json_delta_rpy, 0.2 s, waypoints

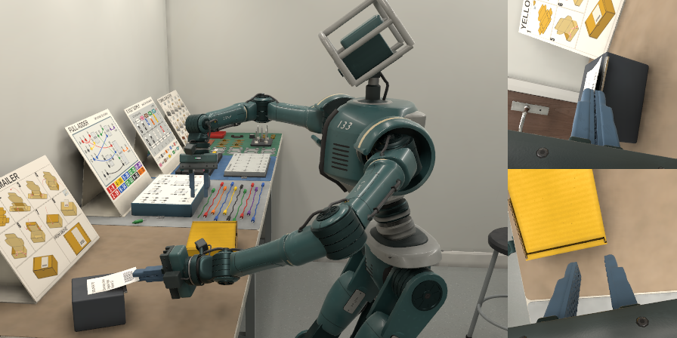R 474 -229 151, 2 24 -97, 99 -13 -1, 28. L 637 195 94, 92 -36 -18, -21 -3 -98, 0. Base. Camera 560 1408 656, -15 -96 -25, -99 15 0

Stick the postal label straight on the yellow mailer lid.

{"right": {"position": {"x": -0.3, "y": 5.9, "z": -4.7}, "rotation": {"roll": 0.0, "pitch": -0.1, "yaw": 0.0}}, "left": {"position": {"x": -9.2, "y": -2.0, "z": 18.0}, "rotation": {"roll": -0.1, "pitch": 0.0, "yaw": 0.0}}, "base": {"forward": 0.0, "left": 0.1, "turn_left": 0.0}}
